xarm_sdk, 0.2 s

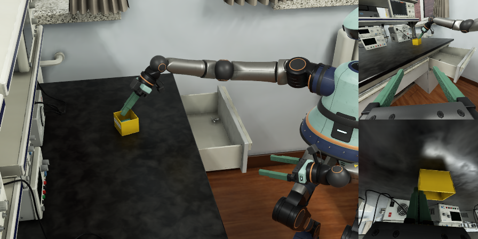R 523 -724 255, 60 -31 -74, 47 88 1, 1. L 507 -113 264, 6 -98 -21, -100 -6 -1, 80. Camera 1763 427 1306, -68 -49 -54, -58 81 0
right.set_servo_cartesian([522.9, -723.7, 255.1, 179.0, 42.6, 151.3])
right.set_gripper_position(9)
left.set_servo_cartesian([507.4, -113.2, 264.5, -178.1, -77.7, -88.6])
left.set_gripper_position(848)

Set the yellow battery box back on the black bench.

right.set_servo_cartesian([523.1, -722.8, 254.1, 178.9, 42.6, 151.2])
right.set_gripper_position(232)
left.set_servo_cartesian([507.3, -113.4, 264.4, -178.1, -77.8, -88.7])
